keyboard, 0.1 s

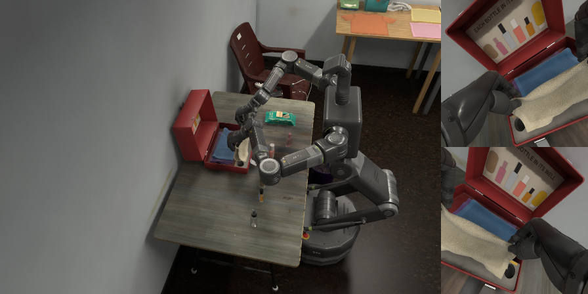R 71 1396 1580, -2 100 -9, -97 0 23, 0, tips 16 39 125, 22 54 127, 3 52 125, -13 47 122, -28 49 109. L 27 1397 1405, 2 100 8, 97 0 -23, 0, tips 15 -36 125, 22 -52 126, 3 -50 125, -13 -47 122, -28 -49 110. Base. Camera 2257, -3 71 71, 100 4 0

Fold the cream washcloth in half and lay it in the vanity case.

R> a5 f4 w1 L> a5 f4 w2 x1
